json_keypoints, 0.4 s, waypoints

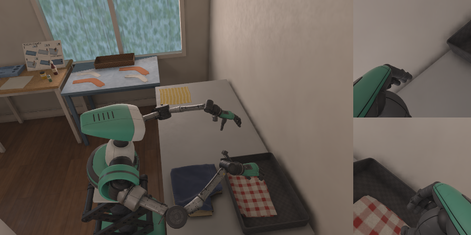R 758 -175 124, 33 4 -94, 94 7 33, 30, tips 15 24 125, 21 69 126, 4 69 126, -13 70 121, -28 71 109. L 748 195 155, 21 -1 -98, -97 9 -21, 96, tips 15 12 123, 21 -104 125, 4 -106 125, -13 -107 121, -27 -101 104. Base. Camera 319 -916 1173, 6 78 -62, 99 -13 -6
{"right": {"points": [718.4, -180.2, 237.0, 734.2, -177.1, 115.5, 781.1, -173.5, 131.9], "thumb": [14.7, 24.2, 124.9], "index": [21.1, 69.1, 125.5], "middle": [3.7, 69.2, 125.6], "ring": [-12.6, 69.9, 121.5], "little": [-27.7, 71.5, 109.3]}, "left": {"points": [722.4, 196.3, 272.2, 691.1, 200.6, 142.7, 804.0, 189.6, 167.0], "thumb": [15.4, 12.4, 122.9], "index": [20.9, -103.7, 124.9], "middle": [3.9, -106.0, 125.0], "ring": [-12.6, -106.6, 121.3], "little": [-27.4, -101.1, 104.0]}, "base": [0.0, 0.0, 0.000]}

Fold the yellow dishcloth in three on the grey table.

{"right": {"points": [717.6, -179.3, 237.5, 733.7, -176.3, 116.1, 780.7, -172.7, 132.6], "thumb": [14.8, 24.1, 124.9], "index": [21.1, 69.2, 125.5], "middle": [3.7, 68.5, 125.5], "ring": [-12.5, 69.3, 121.4], "little": [-27.6, 71.6, 109.3]}, "left": {"points": [721.9, 197.4, 272.4, 690.6, 201.5, 142.9, 803.5, 190.6, 167.3], "thumb": [15.5, 11.7, 123.2], "index": [21.1, -105.6, 124.2], "middle": [4.0, -106.2, 124.9], "ring": [-12.6, -106.8, 121.3], "little": [-28.0, -103.9, 102.7]}, "base": [-13.5, 103.4, -0.001]}
